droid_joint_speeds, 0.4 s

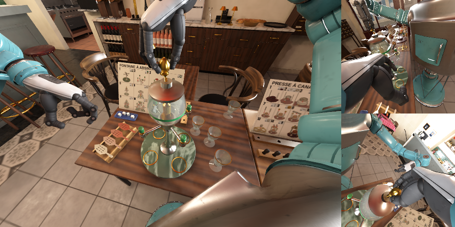R joints 134 52 -90 107 132 -74 -19, 394 -142 450, 0 0 -100, 18 98 0, 20, tips 14 27 125, 24 63 125, 6 63 125. L joints 81 20 -45 78 113 -115 -25, 420 105 328, -46 13 -88, 26 97 1, 34, tips 15 -13 111, 16 -81 111, 6 -43 74. Torso joints 280. Base. Camera 149 -36 573, 60 -30 -74, -45 -89 0

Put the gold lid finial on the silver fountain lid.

[-0.03, 0.05, 0.00, 0.07, -0.03, 0.03, 0.00, 0.94, 0.000, 0.000, 0.000, 0.000, 0.000, 0.000, 0.000, 0.000, 0.000, 0.00, 0.00, 0.00, 0.00, 0.00, 0.00, 0.00, 0.64, 0.000, 0.000, 0.000, 0.000, 0.000, 0.000, 0.000, 0.000, 0.000, 0.000, 0.000, 0.000, 0.000]
